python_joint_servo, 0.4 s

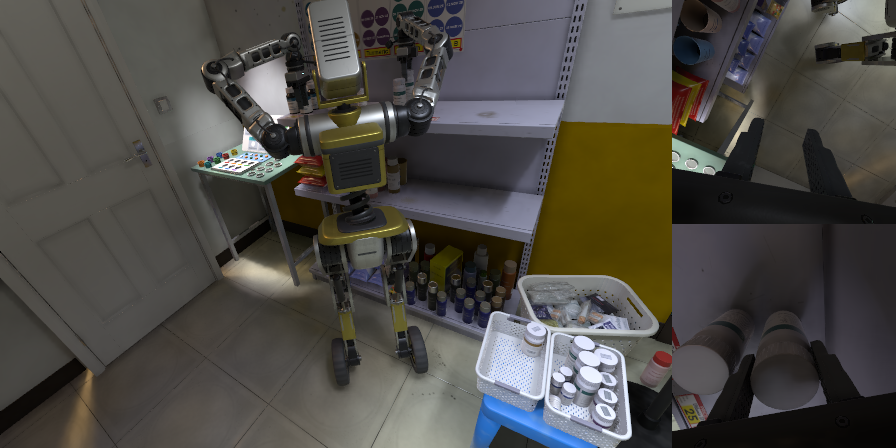R joints 128 31 -117 47 117 -107 -45, 536 -321 1199, 1 0 -100, 84 -54 1, 51. L joints 143 37 -106 104 -45 98 -48, 340 135 1202, 0 0 -100, -92 38 0, 39. Torso joints 407. Base. Camera -946 59 1448, 85 2 -53, -7 -99 -15
right.servo_j([2.229, 0.547, -2.044, 0.828, 2.040, -1.863, -0.782])
right.gripper.move(0.051)
left.servo_j([2.500, 0.644, -1.842, 1.814, -0.791, 1.706, -0.839])
left.gripper.move(0.039)
torso.move(0.407)
base.move(0.000, 0.000, 0.000)

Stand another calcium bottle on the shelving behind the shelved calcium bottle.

right.servo_j([2.209, 0.580, -2.047, 0.890, 2.036, -1.821, -0.759])
right.gripper.move(0.041)
left.servo_j([2.500, 0.643, -1.842, 1.811, -0.790, 1.708, -0.840])
